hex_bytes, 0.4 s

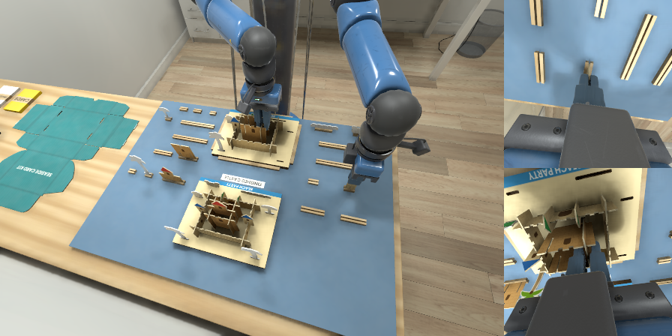R -15 504 459, 0 100 -4, 96 -1 -27, 12. L 206 527 280, 0 100 0, 27 0 96, 2. Base. Camera 1421, -8 85 52, 100 9 0

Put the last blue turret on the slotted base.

72D6BB64580C84195CD828B2858641800800800FFF800800800
